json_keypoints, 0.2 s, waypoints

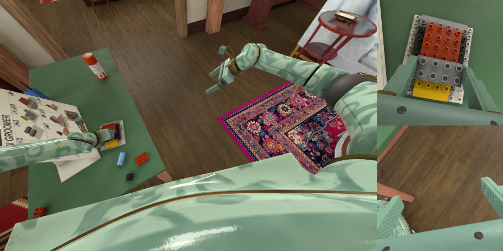R 567 -235 224, 30 57 -77, 89 -46 0, 110. L 488 325 82, 58 6 -81, 9 -100 -1, 62. Base. Camera 114 -15 686, 47 -11 -88, -23 -97 0
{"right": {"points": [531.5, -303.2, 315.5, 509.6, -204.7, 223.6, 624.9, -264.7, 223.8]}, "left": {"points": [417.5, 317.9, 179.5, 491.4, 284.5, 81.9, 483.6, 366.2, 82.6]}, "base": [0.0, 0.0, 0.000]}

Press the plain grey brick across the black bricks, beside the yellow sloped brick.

{"right": {"points": [531.1, -303.3, 315.7, 509.3, -204.7, 223.8, 624.6, -264.8, 224.0]}, "left": {"points": [416.2, 318.3, 179.4, 489.4, 289.8, 81.8, 482.5, 361.7, 82.3]}}
